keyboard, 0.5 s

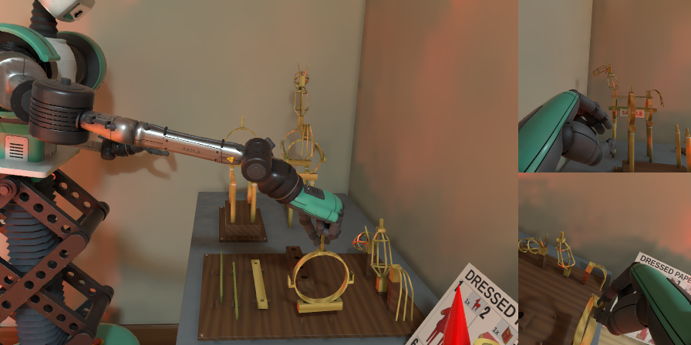R 134 340 789, 15 96 26, 99 -16 1, 0, tips 15 37 124, 16 54 126, 6 44 63, -10 42 57, -21 39 53. L -291 328 1461, 83 35 -43, -53 73 -43, 13, tips 15 -33 124, 21 -61 125, 4 -61 125, -12 -62 122, -28 -63 109. Base. Camera 524, 1 26 97, 100 -4 0

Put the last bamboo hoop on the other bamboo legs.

R> a8 r9 w22
